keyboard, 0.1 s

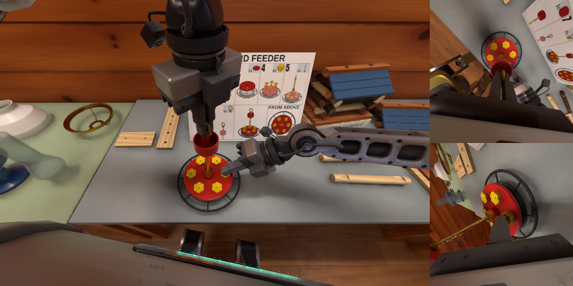R 33 371 195, -76 65 0, 65 76 2, 0. L -19 196 193, 0 100 0, 77 0 64, 5. Base. Head 10 52. Camera 444, 0 78 62, 100 0 0

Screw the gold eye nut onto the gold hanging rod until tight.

L> e11 x5
